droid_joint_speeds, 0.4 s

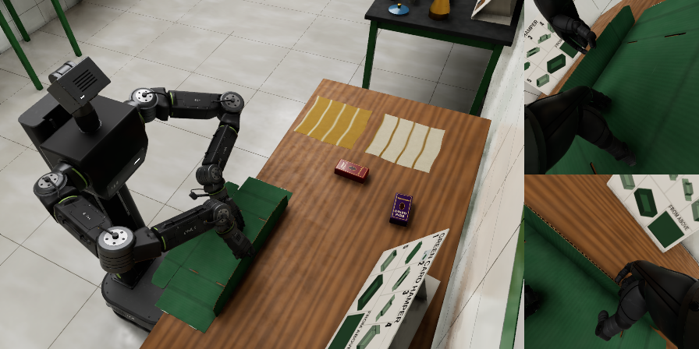R joints 93 20 -106 89 72 -68 77, 549 -30 875, -27 1 -96, 96 -4 -27, 35, tips 13 7 93, 13 73 93, 6 36 62, -8 34 56, -18 33 51. L joints 68 44 -95 123 35 -65 65, 439 75 817, -4 2 -100, -90 43 5, 81, tips 13 11 103, 18 -89 104, 3 -90 105, -11 -90 102, -24 -88 86. Torso joints 681. Base. Camera 1017 -612 2075, -34 56 -75, 89 45 -7

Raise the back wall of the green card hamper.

[-0.03, -0.05, 0.02, -0.18, 0.04, 0.03, -0.13, 0.59, 0.000, 0.000, 0.000, 0.000, -0.002, 0.001, 0.000, 0.000, 0.000, 0.000, 0.000, 0.000, 0.000, 0.000, 0.000, 0.00, 0.00, 0.00, 0.00, 0.00, 0.00, 0.00, 0.00, 0.000, 0.000, 0.000, 0.000, 0.000, 0.000, 0.000, 0.000, 0.000, 0.000, 0.000, 0.000, 0.000, 0.000, 0.000, 0.000, 0.000, 0.000, 0.000]
